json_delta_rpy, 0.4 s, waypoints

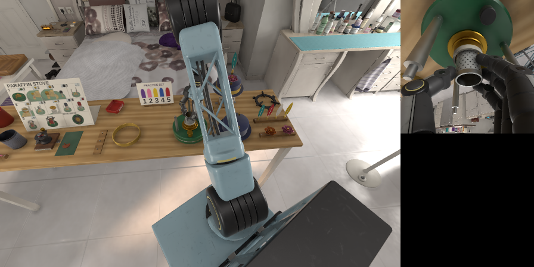R 616 -186 145, -16 36 -92, -95 -30 5, 44, tips 0 -32 175, 30 23 177, 0 35 179, -30 22 177. Base. Camera 2 160 871, 50 -35 -79, -57 -82 0

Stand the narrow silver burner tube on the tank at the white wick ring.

{"arm": {"position": {"x": -0.1, "y": -0.1, "z": 0.1}, "grip": 0.36, "thumb": {"thumb_x": 0.0, "thumb_y": -7.3, "thumb_z": -0.1}, "index": {"index_x": 0.0, "index_y": 8.3, "index_z": 0.2}, "middle": {"middle_x": 0.0, "middle_y": 6.4, "middle_z": -0.2}, "ring": {"ring_x": 0.0, "ring_y": 7.8, "ring_z": 0.1}}}
